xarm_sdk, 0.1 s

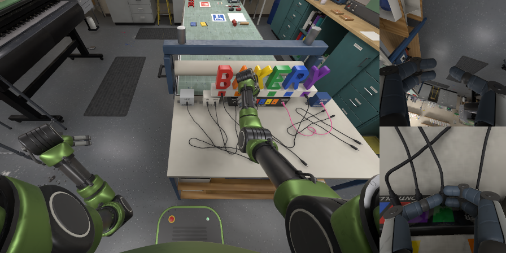R 738 -344 33, 6 3 -100, -9 100 3, 2, tips 0 -9 125, 12 10 130, -12 10 131. L 424 488 123, 48 -12 -87, -10 98 -19, 21, tips 0 20 130, 12 -18 131, -12 -18 131. Base. Head 0 55. Camera 106 0 709, 57 0 -82, 0 -100 0
right.set_servo_cartesian([737.6, -343.6, 33.5, 178.5, 3.5, -175.1])
right.set_gripper_position(12)
right.move_thumb(0.0, -9.1, 125.2)
right.move_index(11.5, 9.6, 130.2)
right.move_middle(-11.5, 9.8, 130.9)
left.set_servo_cartesian([424.4, 487.7, 123.4, -167.7, 27.5, -168.3])
left.set_gripper_position(139)
left.move_thumb(0.0, 19.6, 129.5)
left.move_index(11.5, -18.2, 130.7)
left.move_middle(-11.5, -18.1, 130.8)
base.move(0.0, 0.0, 0.0)
head.move(-0.1, 55.0)

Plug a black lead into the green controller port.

right.set_servo_cartesian([746.0, -343.3, 35.8, 178.6, 3.7, -175.1])
right.set_gripper_position(0)
right.move_thumb(0.0, 7.0, 114.0)
right.move_index(11.5, -6.2, 119.8)
right.move_middle(-11.5, -8.3, 119.6)
left.set_servo_cartesian([424.5, 487.7, 123.4, -167.7, 27.5, -168.3])
left.set_gripper_position(138)
left.move_thumb(0.0, 19.5, 129.6)
left.move_index(11.5, -17.9, 130.6)
left.move_middle(-11.5, -18.8, 130.6)
